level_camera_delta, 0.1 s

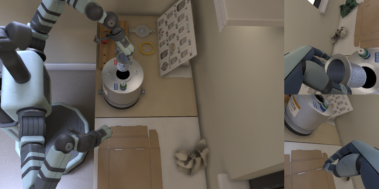R -60 1216 328, 0 100 0, 74 0 68, 0, tips 13 37 104, 14 46 105, 5 37 57, -8 35 50. L 21 1127 670, -1 100 2, -78 -2 63, 47, tips 13 2 104, 13 -78 105, 5 -38 53, -8 -36 47. Base. Camera 2264, 8 91 40, 100 -9 0

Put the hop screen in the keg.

R500500501500500500501t500502499i500497499m500500500r500500500 L501533489500500499485t500491501i500510501m500500500r500500500 B500500500
